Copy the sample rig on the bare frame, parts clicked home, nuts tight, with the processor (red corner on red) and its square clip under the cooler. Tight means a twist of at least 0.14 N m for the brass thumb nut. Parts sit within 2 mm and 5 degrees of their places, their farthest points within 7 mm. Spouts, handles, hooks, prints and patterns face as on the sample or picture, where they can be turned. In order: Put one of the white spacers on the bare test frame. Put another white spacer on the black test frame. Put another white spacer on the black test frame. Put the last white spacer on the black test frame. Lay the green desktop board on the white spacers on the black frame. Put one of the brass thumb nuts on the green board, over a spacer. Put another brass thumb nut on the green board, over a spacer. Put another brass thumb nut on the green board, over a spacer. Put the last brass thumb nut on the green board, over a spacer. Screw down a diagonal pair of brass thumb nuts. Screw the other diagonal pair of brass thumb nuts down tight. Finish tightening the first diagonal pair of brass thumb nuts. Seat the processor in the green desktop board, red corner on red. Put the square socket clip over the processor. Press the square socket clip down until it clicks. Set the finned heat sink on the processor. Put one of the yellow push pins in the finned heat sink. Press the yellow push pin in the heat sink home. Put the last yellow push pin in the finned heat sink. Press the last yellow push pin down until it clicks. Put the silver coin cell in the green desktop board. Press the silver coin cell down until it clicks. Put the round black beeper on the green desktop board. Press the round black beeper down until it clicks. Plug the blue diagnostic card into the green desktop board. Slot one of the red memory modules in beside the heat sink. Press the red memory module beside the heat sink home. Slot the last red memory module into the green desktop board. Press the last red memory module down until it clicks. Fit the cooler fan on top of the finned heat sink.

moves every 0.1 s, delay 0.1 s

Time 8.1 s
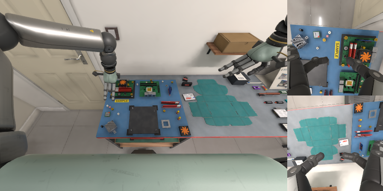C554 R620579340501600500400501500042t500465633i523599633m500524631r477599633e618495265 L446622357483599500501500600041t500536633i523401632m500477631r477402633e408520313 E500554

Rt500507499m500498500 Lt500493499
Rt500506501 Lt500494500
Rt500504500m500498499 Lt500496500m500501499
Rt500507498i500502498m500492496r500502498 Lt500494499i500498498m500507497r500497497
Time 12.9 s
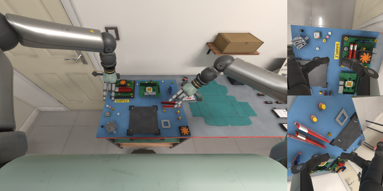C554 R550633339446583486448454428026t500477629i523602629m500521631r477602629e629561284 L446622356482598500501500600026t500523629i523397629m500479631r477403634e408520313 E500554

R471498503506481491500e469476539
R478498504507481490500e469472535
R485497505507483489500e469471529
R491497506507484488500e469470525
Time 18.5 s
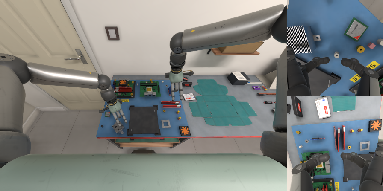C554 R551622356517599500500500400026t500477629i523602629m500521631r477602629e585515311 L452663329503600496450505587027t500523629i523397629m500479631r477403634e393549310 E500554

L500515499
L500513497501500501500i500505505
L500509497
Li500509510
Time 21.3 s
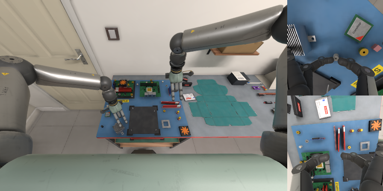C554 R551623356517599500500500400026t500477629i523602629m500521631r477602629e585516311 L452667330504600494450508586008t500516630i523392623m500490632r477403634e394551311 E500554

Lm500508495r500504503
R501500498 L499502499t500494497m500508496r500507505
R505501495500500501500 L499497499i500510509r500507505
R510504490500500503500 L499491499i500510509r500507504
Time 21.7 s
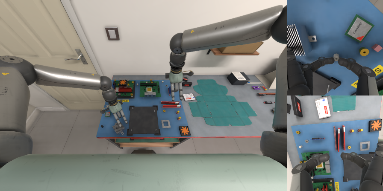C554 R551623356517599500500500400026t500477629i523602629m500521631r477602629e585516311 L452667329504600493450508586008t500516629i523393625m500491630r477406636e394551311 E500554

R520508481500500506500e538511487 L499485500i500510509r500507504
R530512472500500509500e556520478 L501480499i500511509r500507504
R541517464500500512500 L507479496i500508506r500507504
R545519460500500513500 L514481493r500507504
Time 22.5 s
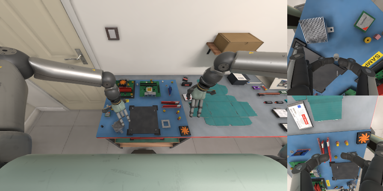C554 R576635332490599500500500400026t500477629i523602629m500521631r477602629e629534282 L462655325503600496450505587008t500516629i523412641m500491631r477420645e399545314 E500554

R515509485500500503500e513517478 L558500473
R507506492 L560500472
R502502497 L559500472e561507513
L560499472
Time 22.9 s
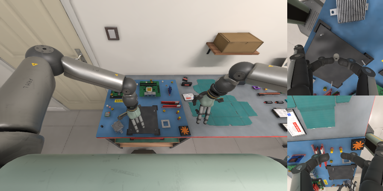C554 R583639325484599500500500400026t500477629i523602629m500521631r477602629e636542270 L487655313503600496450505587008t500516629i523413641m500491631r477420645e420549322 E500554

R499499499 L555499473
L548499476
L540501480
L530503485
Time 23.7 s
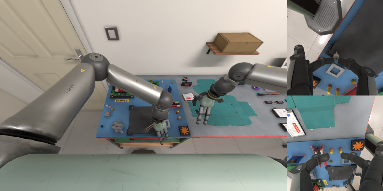C554 R583640325484599500500500400026t500477629i523602629m500521631r477602629e636542270 L520658298503600495450505586008t500516629i523413641m500491631r477420645e455555322 E500554

hold
hold
hold
hold
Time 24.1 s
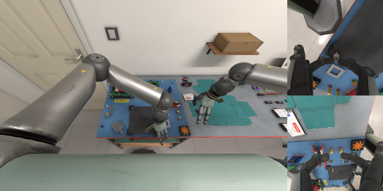C554 R583640325484599500500500400026t500477629i523602629m500521631r477602629e636542270 L520658298503600496450505587008t500516629i523413641m500491631r477420645e455556322 E500554

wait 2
L498500499
R498499499
L498500499
hold
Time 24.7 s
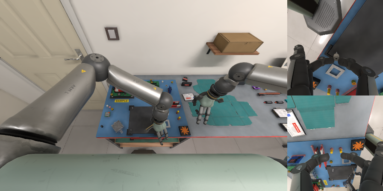C554 R583640325484599500500500400026t500477629i523602629m500521631r477602629e636542270 L520658298503600496450505586008t500516629i523413641m500491631r477420645e455556322 E500554

hold
L499499499
L500500500501500499500
L501501500502500498500
L501503500
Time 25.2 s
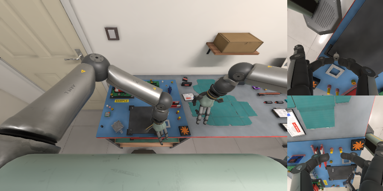C554 R583640325484599500500500400026t500477629i523602629m500521631r477602629e636542271 L520659298504600497450504587008t500516629i523413641m500491631r477420645e455556322 E500554

L500505500
L499504500
L499502499
hold
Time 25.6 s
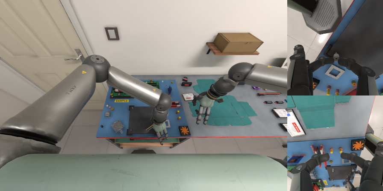C554 R583640325484599500500500400026t500477629i523602629m500521631r477602629e636542271 L520660298504600498450504587008t500516629i523413641m500491631r477420645e455557322 E500554

hold
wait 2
L499503499
L499507499
L499509499
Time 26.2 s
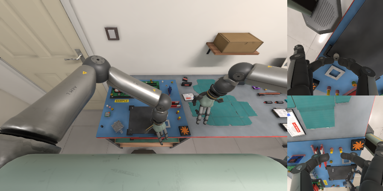C554 R583640325484599500500500400026t500477629i523602629m500521631r477602629e636542271 L520662298504600498450504587008t500516629i523413641m500491631r477420645e455558322 E500554

L499509499
L499506499
hold
hold
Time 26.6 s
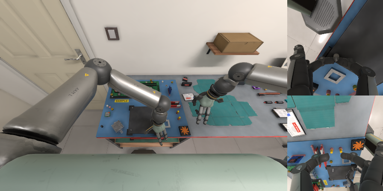C554 R583640325484599500500500400026t500477629i523602629m500521631r477602629e636542271 L520665298504600498450504587008t500516629i523413641m500490631r477420645e455560322 E500554

Lt500497499i500499500m500504498
Lt500499500m500501500
Lt500501500m500499500
hold
Lt500502500i500502501m500498500
Lt500502500m500498500
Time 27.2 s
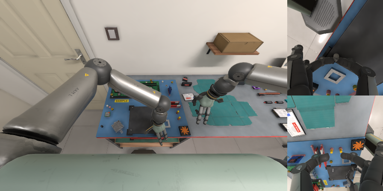C554 R583640325484599500500500400026t500477629i523602629m500521631r477602629e636542271 L520665298504600498450504587009t500516629i523412641m500490631r477420645e455560322 E500554

Lt500506500i500501501m500494500r500499499
Lt500508500i500492495m500490500r500488493
Lt500506500i500488492r500483490
Lt500503500i500489491r500482488
Li500492493m500497500
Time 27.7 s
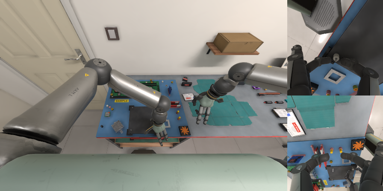C554 R583640325484599500500500400026t500477629i523602629m500521631r477602629e636542271 L520665298504600498450504587024t500523629i523408638m500481631r477411640e455560322 E500554

Li500493494
Lr500494495
hold
L499497499
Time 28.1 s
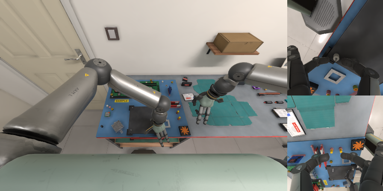C554 R583640325484599500500500400026t500477629i523602629m500521631r477602629e636542271 L520665298504600498450504587028t500524629i523402633m500479631r477402633e455560322 E500554

L499493499t500499500i500496496
L499489499
L499485499e501488501
L499484499
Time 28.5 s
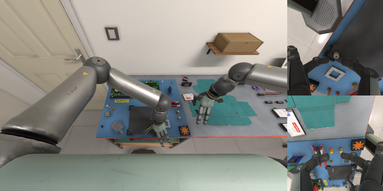C554 R583640325484599500500500400026t500477629i523602629m500521631r477602629e636542271 L520662298504600498450504587027t500523629i523401632m500478631r477398630e455559322 E500554

L500484499
L492486503500503500500
L478489510500508500500
L463492517500514500500
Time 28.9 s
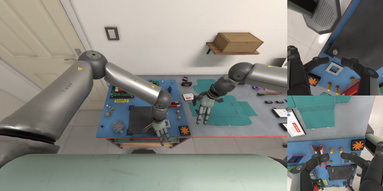C554 R583640325484599500500500400026t500477629i523602629m500521631r477602629e636542271 L518655299504600498453504588027t500523629i523401633m500478631r477398630e453553323 E500554

L451496523500519500500
L444499527500521500500e447485500
L441500528499523500500e446484496
L441500528499523500500e450485492
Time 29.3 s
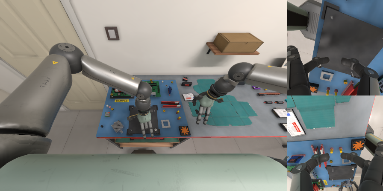C554 R583640325484599500500500400026t500477629i523602629m500521631r477602629e636542270 L497654310503600497480504598027t500523629i523401633m500478631r477398630e434548324 E500554

L442499528500523501500
L443499527500523501500
L442500528500524500500
L441500528500524500500
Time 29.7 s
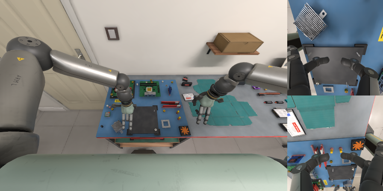C554 R583640325484599500500500400026t500477629i523602629m500521631r477602629e636542270 L472654323501600495514504599027t500523629i523401633m500478631r477398630e413541320 E500554

L442499528500523500500e464496483
L442499528500524501500e464502482
L441500528500524501500e468507482
L446500525500522500500e475505484
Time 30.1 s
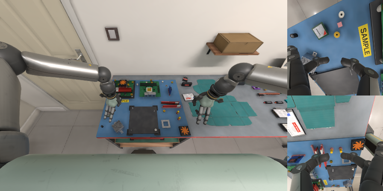C554 R584640325484599500500500400026t500477629i523602629m500521631r477602629e637542270 L447654336499600495547504588027t500523629i523401633m500478631r477398630e396540312 E500554

L450500524500520500500e479507486
L459504519501516501500e485509490
L472511512501510501500e495509497
L484513507500505501500
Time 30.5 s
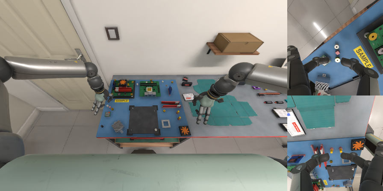C554 R584639325484599500500500400026t500477629i523602629m500521631r477602629e637542270 L428655346498600496569505573027t500523629i523401633m500478631r477398630e386542305 E500554

L494512502
L500507500
L500503499501500500500
L500500499
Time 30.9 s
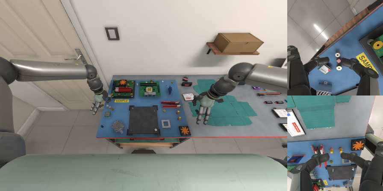C554 R584640325484599500500500400026t500477629i523602629m500521631r477602629e637542270 L425660347497600496570505571027t500523629i523401633m500478631r477398630e386545306 E500554

hold
hold
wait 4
L501499499
hold
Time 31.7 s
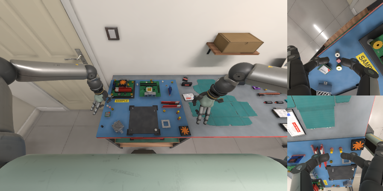C554 R584640325484599500500500400026t500477629i523602629m500521631r477602629e637542270 L425660347497600496571505571027t500523629i523401633m500478631r477398630e386545306 E500554

hold
hold
L500504499
L501509500501500500500
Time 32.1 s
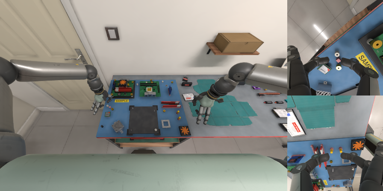C554 R584640325484599500500500400026t500477629i523602629m500521631r477602629e637542270 L425660347497600496571505571027t500523629i523401633m500478631r477398630e386545306 E500554

L502513501e503512504
L501514501e502518502
L500512499
L499508498
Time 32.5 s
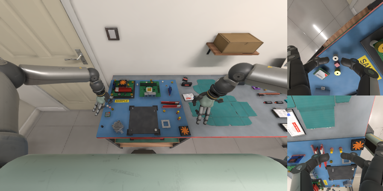C554 R584640325484599500500500400026t500477629i523602629m500521631r477602629e637542270 L426666348497600497570505571027t500523629i523401633m500478631r477398630e387550306 E500554

L500504499501500500500
hold
hold
hold
Lt500497500m500504500
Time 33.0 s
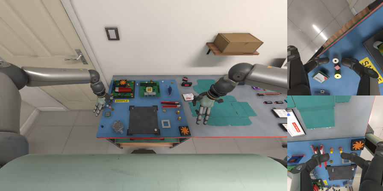C554 R584640325484599500500500400026t500477629i523602629m500521631r477602629e637542270 L426668348497600497571504571027t500523629i523401633m500478631r477398630e387552306 E500554

Lt500495500m500505500
Lm500505500
Lm500505500
Lt500497500m500505500
Lt500497500m500505500
